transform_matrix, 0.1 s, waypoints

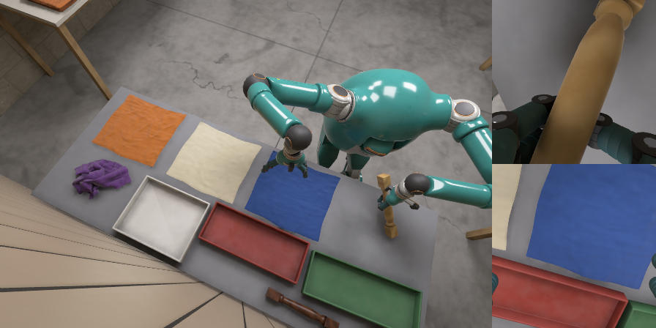R 331 -426 275, 0 0 -100, 0 100 0, 126, tips 0 -75 146, 12 74 147, -12 74 147. L 368 9 88, 0 0 -100, 77 -64 0, 0, tips 0 4 141, 12 -5 144, -12 -4 143. Base. Camera 697 -565 1116, -42 0 -91, -5 100 2
right matrix: -1.000 0.001 0.002 0.331 0.001 1.000 0.000 -0.426 -0.002 0.000 -1.000 0.275; gripper: 0.126; thumb: 0.000 -0.075 0.146; index: 0.012 0.074 0.147; middle: -0.012 0.074 0.147
left matrix: 0.642 0.767 -0.004 0.368 0.767 -0.642 0.003 0.009 0.000 -0.005 -1.000 0.088; gripper: 0.000; thumb: 0.000 0.004 0.141; index: 0.012 -0.005 0.144; middle: -0.012 -0.004 0.143
base: 0.000 0.000 0.000

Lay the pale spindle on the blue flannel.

right matrix: -1.000 0.001 0.001 0.331 0.001 1.000 0.000 -0.426 -0.001 0.000 -1.000 0.275
left matrix: 0.646 0.763 -0.004 0.369 0.763 -0.646 -0.006 0.008 -0.007 0.001 -1.000 0.099; thumb: 0.000 -0.003 0.139; index: 0.012 0.001 0.142; middle: -0.012 0.001 0.142
